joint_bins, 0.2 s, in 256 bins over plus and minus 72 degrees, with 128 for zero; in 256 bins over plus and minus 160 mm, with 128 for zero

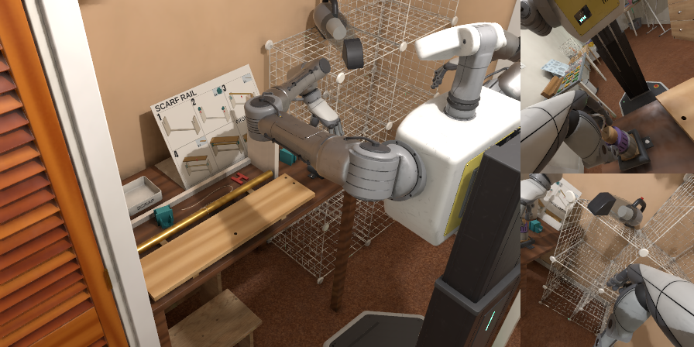R joints 34 139 -81 131 -31 5 137, 355 -510 241, 0 0 -100, 100 0 0, 104, tips 9 -10 133, 25 112 135, 7 113 135, -11 113 131. L joints 81 15 -71 75 118 -91 -93, 535 -95 120, 0 0 -100, 98 22 0, 37, tips 14 -24 134, 24 -77 136, 7 -77 135, -11 -78 131. Torso joints 710. Base. Camera -406 933 1107, 61 -49 -63, -63 -77 -1

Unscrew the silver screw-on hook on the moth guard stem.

128 128 128 128 128 128 128 255 128 128 128 128 128 128 128 128 128 128 128 128 128 128 128 128 128 128 128 88 128 127 128 128 130 128 128 129 128 128 128 128 128 128 128 128
